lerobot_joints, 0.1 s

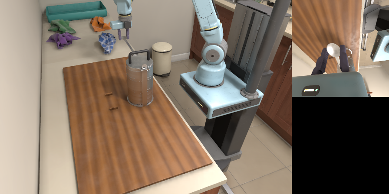R joints 43 19 13 104 -24 68 -136, 449 -246 1073, -1 0 -100, -100 0 1, 31. Torso joints 526. Base. Camera 730 831 1544, -27 -74 -62, -94 34 0
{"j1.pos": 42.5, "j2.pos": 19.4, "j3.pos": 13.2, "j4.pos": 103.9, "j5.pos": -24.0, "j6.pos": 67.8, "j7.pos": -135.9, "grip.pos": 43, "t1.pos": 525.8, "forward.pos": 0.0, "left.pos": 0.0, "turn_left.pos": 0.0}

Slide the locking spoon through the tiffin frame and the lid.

{"j1.pos": 41.7, "j2.pos": 18.6, "j3.pos": 13.5, "j4.pos": 105.1, "j5.pos": -23.7, "j6.pos": 67.3, "j7.pos": -134.6, "grip.pos": 0, "t1.pos": 525.8, "forward.pos": 0.0, "left.pos": 0.1, "turn_left.pos": 0.0}
